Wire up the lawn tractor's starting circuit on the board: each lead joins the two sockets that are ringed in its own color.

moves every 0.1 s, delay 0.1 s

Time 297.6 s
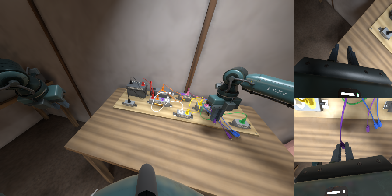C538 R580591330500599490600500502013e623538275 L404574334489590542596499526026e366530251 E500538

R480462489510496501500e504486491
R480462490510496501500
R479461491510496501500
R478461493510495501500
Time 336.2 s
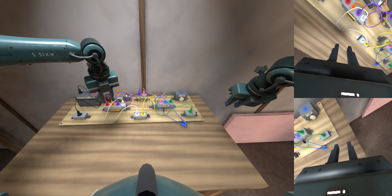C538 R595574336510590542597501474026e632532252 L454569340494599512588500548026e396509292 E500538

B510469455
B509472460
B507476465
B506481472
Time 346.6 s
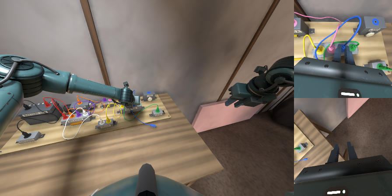C537 R595573336510590542597501474026e632532252 L475604378501575566600500499012e419525310 E500538

L500519498
L499521498e499515502
L500502502499500500500e500500500
hold
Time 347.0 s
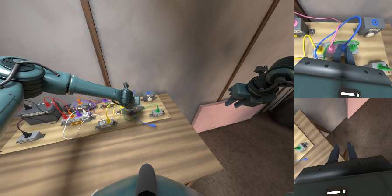C537 R595573336510590542597501474026e632532253 L475604378500574568600500499012e418527311 E500538

L500502502499500500500
hold
hold
hold
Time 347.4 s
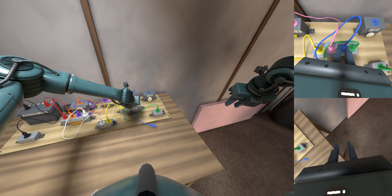C538 R595573336510590542597501474026e632532252 L475604377500574567600500499012e419526310 E500538

L500500502
L500498502
L500497502
hold
hold
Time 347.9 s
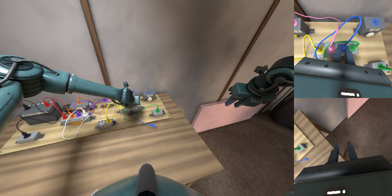C538 R595573336510590542597501474026e632532252 L475604377500575566600500499012e418525309 E500538

L500500500500500500500
hold
hold
hold
L500500500500500500510
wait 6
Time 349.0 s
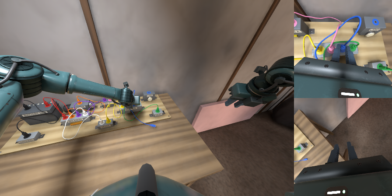C538 R595574336510590542597501474026e632532252 L475604377501575566600500499021e418526309 E500538

hold
L500497498
L500489493499498500500
L499483490497495500500
L498484489492492499500
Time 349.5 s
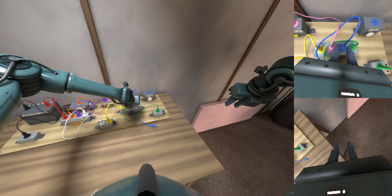C538 R595574336510590542597501474026e632532252 L475602376500575566600500500022e418524309 E500538

L498488489488489499504
L500489489486488499500
L502491487486488498500
L503493486487488497500
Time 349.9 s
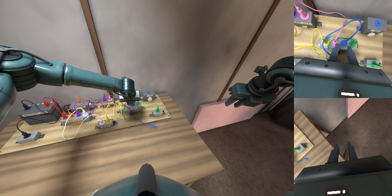C538 R595574336510590542597501474026e632532252 L474597371492585553599500514026e420519308 E500538

L505495486487487496500
L508498486487487496500
L510501486487488496500
L511504487487488495500
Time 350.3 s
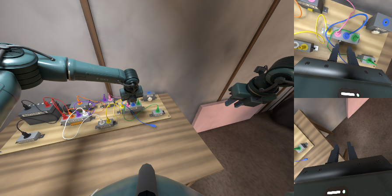C538 R595574336510590542597501474026e632532252 L477594365489594534595499532026e422519309 E500538

L511507488487488494500
L512508488488488494500
L512507489488488493500
L513506490489487492500
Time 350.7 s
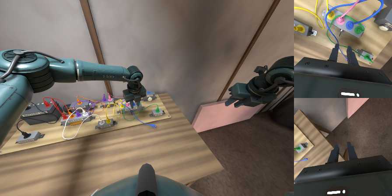C538 R595574336510590542597501474026e632532252 L481596360492598516588500547026e426523311 E500538

L513507490489487492500
L513507490489488492500
L513507490490488491500
L513507490491488491500
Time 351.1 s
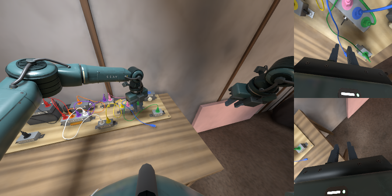C538 R595574336510590542597501474026e632532252 L487599355503600496577500564026e427528312 E500538

L513506490491488490500
L514506490491488489500
L514506491491487489500
L514506491492487489500e492511499
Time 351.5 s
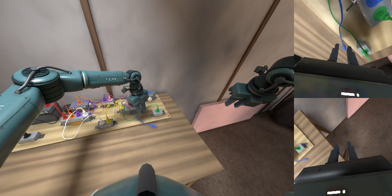C538 R595574336510590542597501474026e632532252 L493602351520597485564499577026e425534312 E500538

L514506492492488489500e490511497
L514506493493488488500e489513497
L513508494493488488500
L512509495494488487500
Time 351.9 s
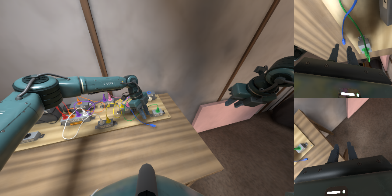C538 R595574336510590542597501474026e632532252 L499605347538590479549499587026e422539312 E500538

L511511496495488487500
L510511497496488487500
L509511499496488488500
L507509500497490490500
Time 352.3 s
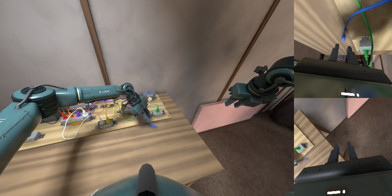C538 R595574336510590542597501474026e632532252 L503608345556581480534499594026e416547309 E500538

L505508500498493492500
L504508499499496495500
L504509499
L503506500
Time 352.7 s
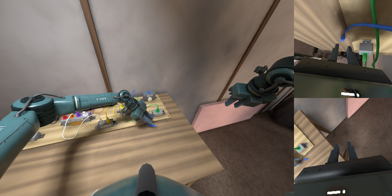C538 R595574336510590542597501474026e632532252 L506613345569571486521499598026e413554307 E500538

L501504500
hold
hold
L500500500
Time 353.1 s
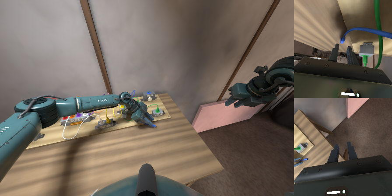C538 R595574336510590542597501474026e632532252 L507615345569571486521499598026e414555307 E500538

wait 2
L502503498500500500496
L504505496
L504508495499500500500
L503509496
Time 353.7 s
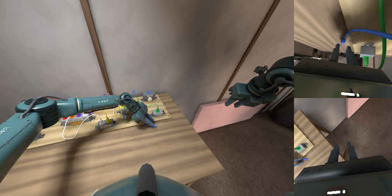C538 R595574336510590542597501474026e632532252 L508616344569571486521499598022e414556307 E500538

L502509498
L501508499
L500507500
L500505500
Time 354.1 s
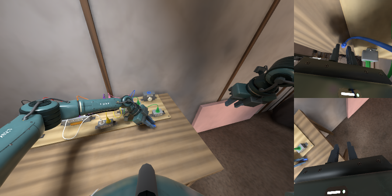C538 R595574336510590542597501474026e632532252 L509619343569571485521500598022e415558307 E500538

L500502501
hold
L500500501
L500500501500500500478
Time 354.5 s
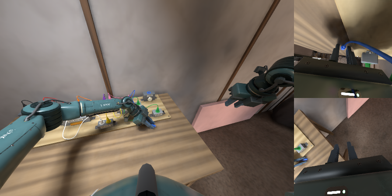C538 R595574336510590542597501474026e632532252 L509621344569571485521500598022e415559307 E500538

hold
hold
hold
hold
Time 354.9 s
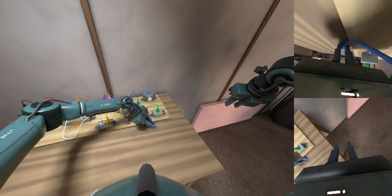C538 R595574336510590542597501474026e632532252 L509621344569571485521500598013e416559307 E500538

hold
L500489502500501501500
L499478505501503503500
L499472507502508507500
L498473506503512511500
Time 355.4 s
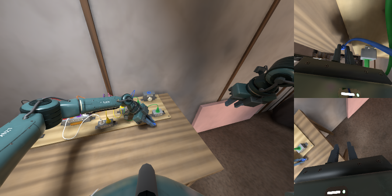C538 R595574336510590542597501474026e632532252 L509616345568572484523500597013e416556308 E500538

L497473507504514512500
L497473507505515512500
L497473507505514512500
Re500501500 L498473508506514512500e525472506
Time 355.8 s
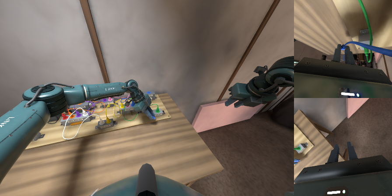C538 R595574336511590542597501474026e632532252 L507605348551583477541500591013e424545312 E500538

L498474509507514511500e524474504
L498473509507515511500e525476502
L498473509508514510500
L498472509508514510500
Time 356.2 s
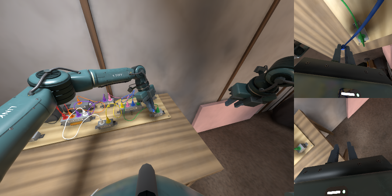C538 R595573336511590542597501474026e632532252 L506593351531592477560500580013e434534314 E500538

L498472510509514510500
L498472510509515509500
L498473511510514508500
L499473511510514508500
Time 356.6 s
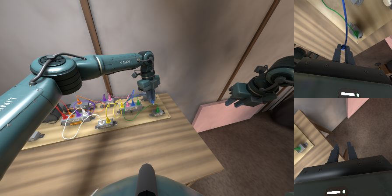C538 R595573336510590542597501474026e632532252 L505581355514598485575500566013e443525313 E500538

L499472511511514508500
L499471511511514507500
L500471512512514506500
L500472513512515506500
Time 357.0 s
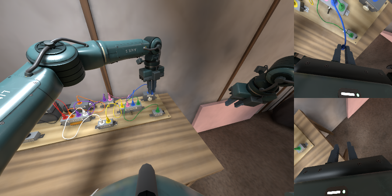C538 R595573336510590542597501474026e632532252 L505569360501600499587500549013e448517311 E500538

L501474516512515505500
L502476520512514504500
L503481525513514504500
L503487529513514503500
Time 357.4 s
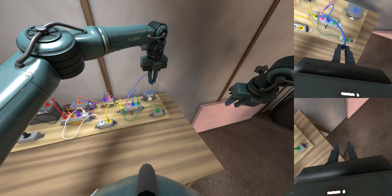C538 R595573336510590542597501474026e632532252 L505558367495598517596500529013e452511308 E500538

L504493532513514502500
L505498533513514502500
L505504532513514501500
L505508531514514500500
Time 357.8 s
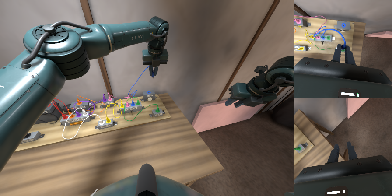C538 R595573336511590542597501474026e632532252 L507554379497593536600500508013e456512308 E500538

L505513528514514499500
L505517524513515499500
L505521520513515498500
L504524518512513498500e484511505
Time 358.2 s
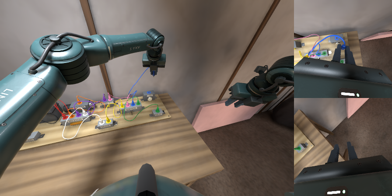C538 R595573336510590542597501474026e632532252 L509558390505586551600500490013e452516310 E500538

L504533520508509498500e498519506
L502542523
L496548523501501500500
L489548519
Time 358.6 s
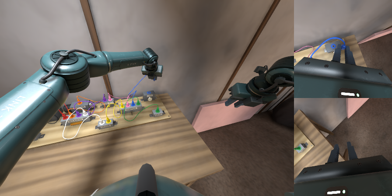C538 R595574336510590542597501474026e632532252 L511573401517578561596500474013e451525312 E500538

L484541512
L483531507
L486521504
L490515502
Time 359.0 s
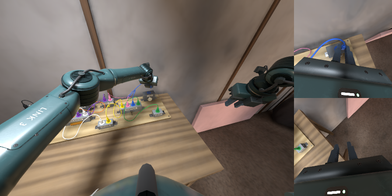C538 R595574336510590542597501474026e632532252 L505591407517577561596500474013e452537314 E500538

L494509501
hold
L499501500
hold
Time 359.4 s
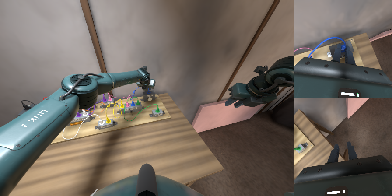C538 R595574336510590542597501474026e632532252 L502595407517577561596500474013e450539314 E500538

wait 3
L500501500
L501503501499500500500
L501506501498500501500
L501506500
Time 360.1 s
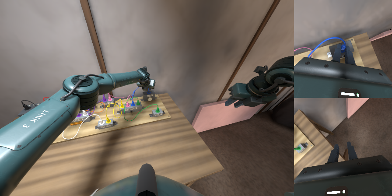C538 R595574336510590542597501474026e632532252 L502596408517578560596500474013e451540314 E500538

L501506500
L500505500
L500505500
L500504500
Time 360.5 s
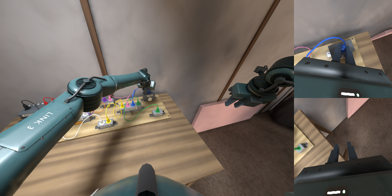C538 R595574336510590542597501474026e632532252 L503599407516579560596500474013e453542313 E500538

L500505500
L500506499
L500508499500500500500
L500510499
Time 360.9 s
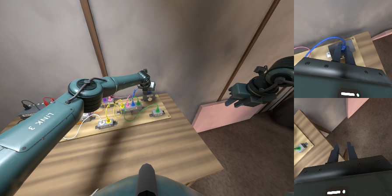C538 R595574336510590542597501474026e632532252 L502600408516578560597500474013e453542314 E500538

L500512499
L499513499
L499515498
L499517498
